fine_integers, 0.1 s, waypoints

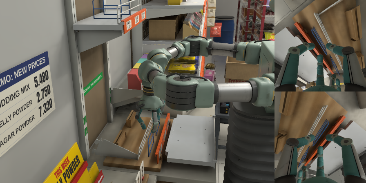R 532 -86 928, 0 -1 -100, -100 -3 0, 37, tips 0 -26 147, 23 13 146, -23 13 147. L 533 95 928, 1 -1 -100, 100 2 1, 36, tips 0 27 147, 22 -13 147, -22 -13 147. Base. Camera 325 1193 1517, 22 -91 -36, -97 -22 -3
53188,-8625,92813,22450,-21834,84,3676,0,-2627,14665,2287,1303,14645,-2292,1343,14658,53251,9526,92809,21903,22371,-14,3609,0,2650,14671,2234,-1302,14686,-2231,-1289,14671,0,0,0

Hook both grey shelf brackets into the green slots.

53063,-8585,92588,22382,-21905,18,3592,0,-2571,14678,2248,1313,14639,-2263,1399,14653,53128,9484,92558,21998,22307,-24,3551,0,2601,14672,2190,-1353,14689,-2203,-1301,14696,-1,19,0
